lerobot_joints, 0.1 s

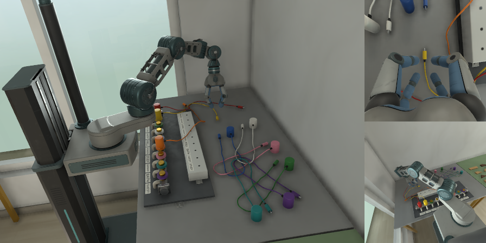R joints -17 -27 55 64 43 73 -121, 588 262 62, -6 -34 -94, -58 78 -24, 46, tips 0 -32 158, 32 0 157, 0 32 157, -32 0 158. Torso joints 584. Base. Camera 291 -1046 782, 7 85 -52, 98 -14 -10
{"j1.pos": -17.1, "j2.pos": -27.0, "j3.pos": 55.3, "j4.pos": 63.6, "j5.pos": 43.4, "j6.pos": 73.2, "j7.pos": -121.5, "grip.pos": 28, "thumb_x.pos": 0.0, "thumb_y.pos": -32.3, "thumb_z.pos": 157.5, "index_x.pos": 32.4, "index_y.pos": 0.0, "index_z.pos": 157.3, "middle_x.pos": 0.0, "middle_y.pos": 32.3, "middle_z.pos": 157.5, "ring_x.pos": -32.2, "ring_y.pos": 0.0, "ring_z.pos": 157.8, "t1.pos": 583.9, "forward.pos": 0.0, "left.pos": 0.0, "turn_left.pos": 0.0}

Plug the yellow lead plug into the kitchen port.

{"j1.pos": -16.7, "j2.pos": -27.5, "j3.pos": 55.0, "j4.pos": 64.0, "j5.pos": 43.0, "j6.pos": 72.9, "j7.pos": -120.8, "grip.pos": 28, "thumb_x.pos": 0.0, "thumb_y.pos": -32.4, "thumb_z.pos": 157.8, "index_x.pos": 32.1, "index_y.pos": 0.0, "index_z.pos": 157.4, "middle_x.pos": 0.0, "middle_y.pos": 32.1, "middle_z.pos": 157.0, "ring_x.pos": -32.1, "ring_y.pos": 0.0, "ring_z.pos": 157.8, "t1.pos": 583.9, "forward.pos": 0.1, "left.pos": 0.0, "turn_left.pos": 0.0}
